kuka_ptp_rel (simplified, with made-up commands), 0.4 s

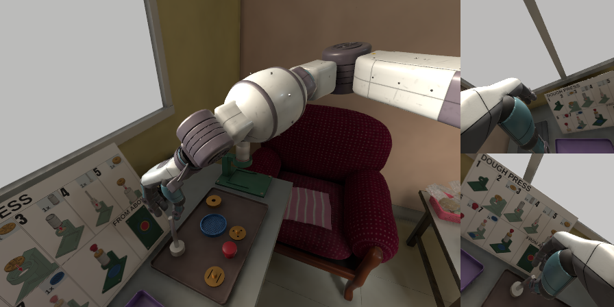R joints 111 70 -98 118 48 -69 77, 688 -361 171, 0 0 -100, 95 -31 0, 27, tips 21 34 153, 34 81 154, 9 82 154. L joints 117 20 -65 94 59 -103 64, 761 -54 503, 0 0 -100, -100 0 0, 119, tips 22 14 152, 30 -130 154, 6 -130 154. Torso joints 475. Camera 473 1 584, 12 -84 -53, -99 -14 -1

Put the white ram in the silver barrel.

R: PTP_REL {A1 -1.82, A2 -0.11, A3 -0.38, A4 -0.06, A5 -1.97, A6 1.03, A7 1.25}
R: GRIP(27.0)
L: PTP_REL {A1 -0.01, A2 0.00, A3 -0.01, A4 -0.05, A5 -0.01, A6 0.03, A7 -0.04}
